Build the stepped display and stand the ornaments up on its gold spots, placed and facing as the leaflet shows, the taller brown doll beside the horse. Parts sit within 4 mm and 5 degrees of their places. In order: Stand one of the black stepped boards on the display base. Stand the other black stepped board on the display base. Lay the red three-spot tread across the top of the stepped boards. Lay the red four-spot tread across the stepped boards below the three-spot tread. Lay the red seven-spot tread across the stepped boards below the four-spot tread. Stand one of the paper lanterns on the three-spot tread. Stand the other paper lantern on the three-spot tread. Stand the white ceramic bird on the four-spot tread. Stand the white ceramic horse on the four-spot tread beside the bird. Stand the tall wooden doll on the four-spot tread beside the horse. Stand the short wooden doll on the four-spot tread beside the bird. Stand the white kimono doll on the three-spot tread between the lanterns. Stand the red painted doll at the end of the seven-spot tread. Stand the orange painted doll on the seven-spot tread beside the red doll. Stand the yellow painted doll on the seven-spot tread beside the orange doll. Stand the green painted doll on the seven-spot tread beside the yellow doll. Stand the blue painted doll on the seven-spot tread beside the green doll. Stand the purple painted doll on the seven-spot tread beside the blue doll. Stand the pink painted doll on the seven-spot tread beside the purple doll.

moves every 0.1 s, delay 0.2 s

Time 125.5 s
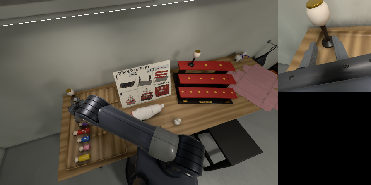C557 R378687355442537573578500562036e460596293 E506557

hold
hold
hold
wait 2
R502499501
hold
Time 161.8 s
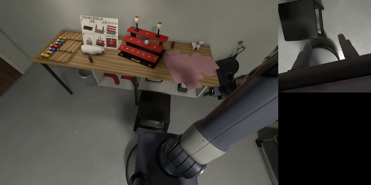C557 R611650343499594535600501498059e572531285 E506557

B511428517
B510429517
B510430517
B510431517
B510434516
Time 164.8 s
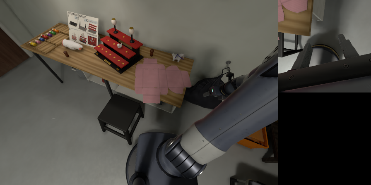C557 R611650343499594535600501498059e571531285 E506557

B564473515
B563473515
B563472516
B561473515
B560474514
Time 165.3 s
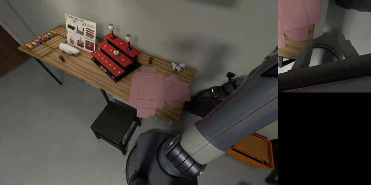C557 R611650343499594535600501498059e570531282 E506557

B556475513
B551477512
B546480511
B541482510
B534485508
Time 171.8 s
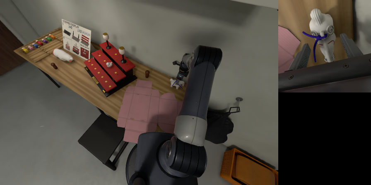C557 R582688401500600500549500587068e565575338 E506557

R500516500
R500512499
R500509499
hold
hold
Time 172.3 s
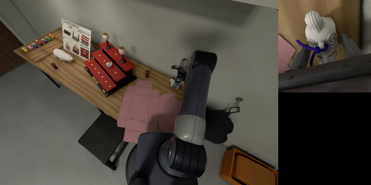C557 R582698401500600500549500587068e566583340 E506557

R500499500500501500460
R500499499500501500460
R500499499500500500460
R500499499500500500460
R500499500500500500490
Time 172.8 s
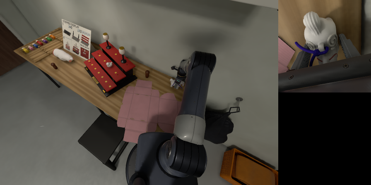C557 R582699401500600500550500587057e566583341 E506557

R500499500500500500490
R500499499500500500490
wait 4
R500492499
R499484499
R498477499
R496473497499500499500
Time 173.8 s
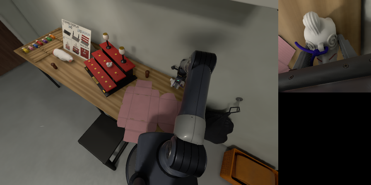C557 R582697401500600500550500587055e566582340 E506557

R490469493498500497500
R482468488496499494500
R473469483494498490500
R467472478493497488500
R465476474494497486500
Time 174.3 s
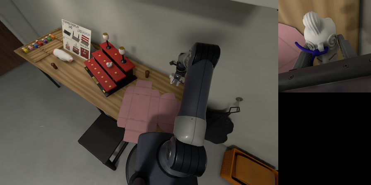C557 R574681396509599495549500587055e557567335 E506557

R465479472496497484500
R465481468497496483500
R467482466498496484500
R471484463499497487500
R475486458500498490500
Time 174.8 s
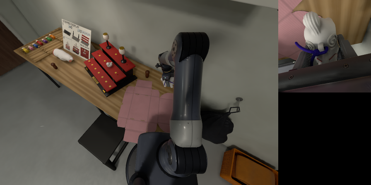C557 R557671382535593489543494590055e542557330 E506557

R483489453500499496500
R490490450500500502500
R498490449500501508500
R504489449501502513500
R510489452502504516500
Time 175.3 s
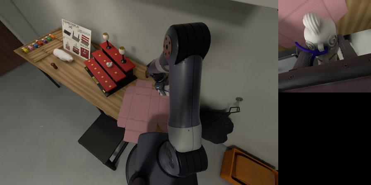C557 R547664355542590491540491591055e532541313 E506557

R515490453502504517500
R518491456502504517500
R520491460503504516500
R518493466504503513500
R515494473505502510500
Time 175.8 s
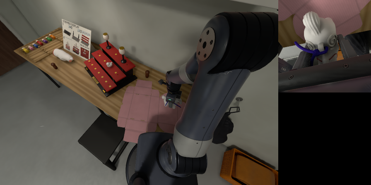C557 R555659330512599494547500588055e545528291 E506557

R511495481504502507500
R507497488503502504500
R504498494
R501499498
hold
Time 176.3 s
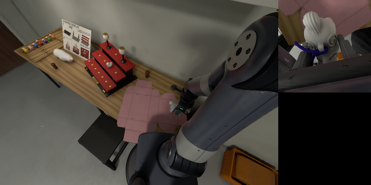C557 R560657321500600500550500586055e549525281 E506557

hold
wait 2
R501500500
R502500500
hold
hold
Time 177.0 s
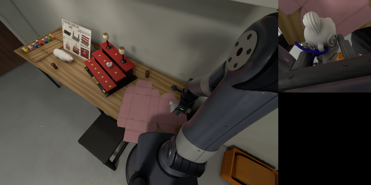C557 R561657321500600500550500586055e549525281 E506557

hold
B498501500
R500499500 B494502499
B487504497
B480507495
B473510494
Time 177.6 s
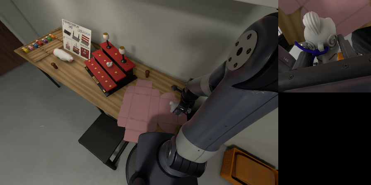C557 R561657321500600500550500586055e549525281 E506557

B467512493
B462513492
B456515490
B451517489
B446520488
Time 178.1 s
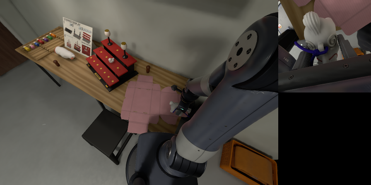C557 R561657321500600500550500586055e550525283 E506557

B443521487
B440522486
B437523486
B434523486
B434524486
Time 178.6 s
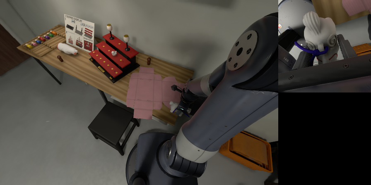C557 R561657321500600500550500586055e550525284 E506557

B434524485
B432525485
B434524485
B436523486
B437522486
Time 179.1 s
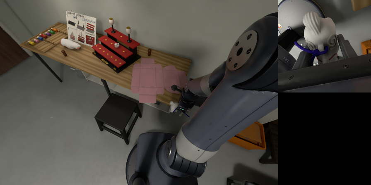C557 R561657321500600500550500586055e550525285 E506557

B440521487
B444520487
B449519488
B453517489
B457515491
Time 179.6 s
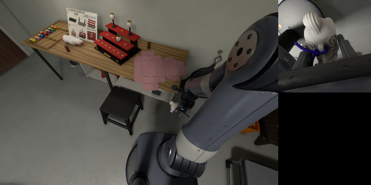C557 R561657321500600500550500586055e550525284 E506557

B462513492
B469511493
B476509495
B483506496
B489504497
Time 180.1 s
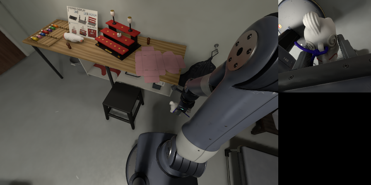C557 R561657322500600500550500586055e550525283 E506557

hold
B499503500
B500506499
B500511497
B500516496
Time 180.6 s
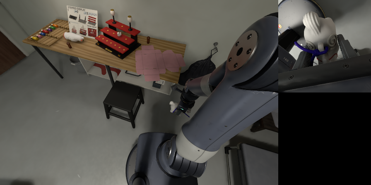C557 R561657321500600500550500586055e549525281 E506557

B500522496
B500526495
B500530493
B500534492
B500539491
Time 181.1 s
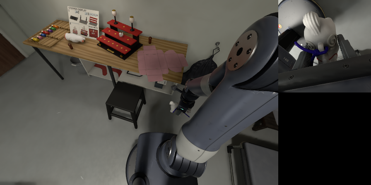C557 R561657321500600500550500586055e550525281 E506557

B500543491
B500546490
B500550489
B500554488
B500557487
